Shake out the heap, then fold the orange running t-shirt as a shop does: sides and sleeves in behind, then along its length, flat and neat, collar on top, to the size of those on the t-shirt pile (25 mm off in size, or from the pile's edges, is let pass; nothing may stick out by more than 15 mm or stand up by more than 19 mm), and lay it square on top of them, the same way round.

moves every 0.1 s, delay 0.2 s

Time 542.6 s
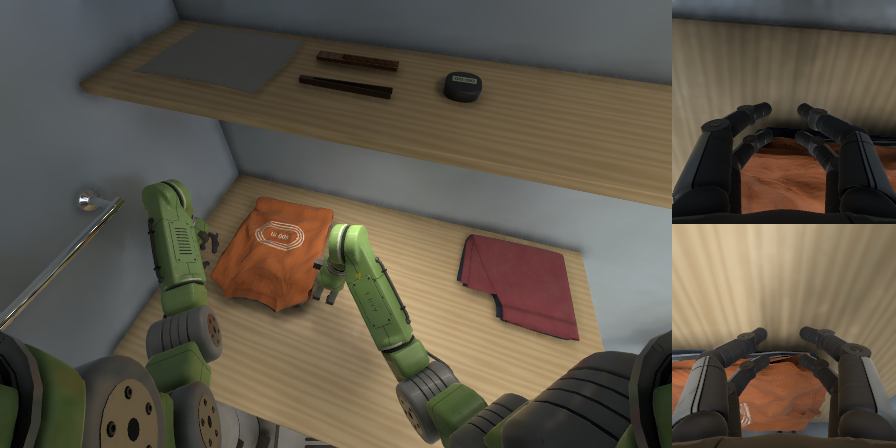C554 R495685332478597506475500403036t518474647i518526646m482526647r482474647e544644263 L406683356495600501525500597028t519522646i518478647m482479647r482522647e438628284 E500554

R498506500501500502500 L504507497499500497500
R497504500 L504504498500500497500
L503502499500500498500
R499500500
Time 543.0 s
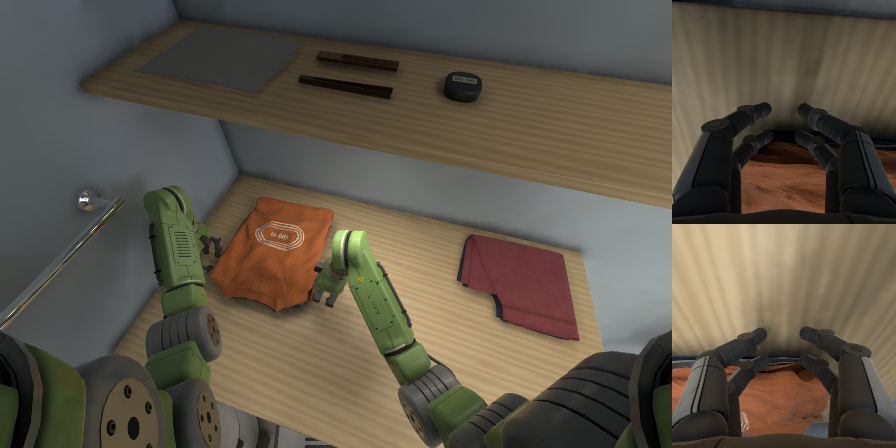C554 R494688332475597506475500403036t518474647i518526646m482526647r482474647e545644262 L407687355500600500525500597028t519522646i518478647m482479647r482522647e438629284 E500554

R498499500 L502499499500500499500
R498499500500500501500 L503498498499500498500
R497499500 L503498498499500497500
R497498500 L503499498500500497500
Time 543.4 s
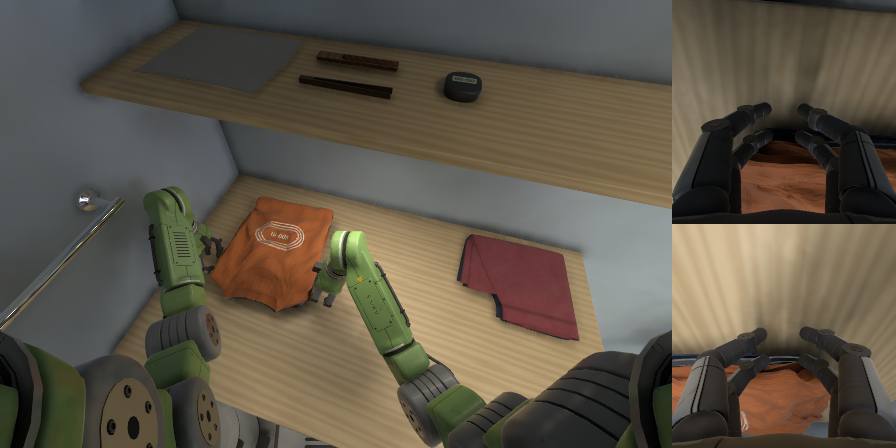C554 R493688333475597507475500403036t518474647i518526646m482526647r482474647e544644262 L408687355502600499525500597028t519522646i518478647m482479647r482522647e437628284 E500554

R496498500 L504499498500500497500
R496498500501500501500 L504499498499500497500
R496499500 L504499498499500497500
R496499500 L504499498499500497500
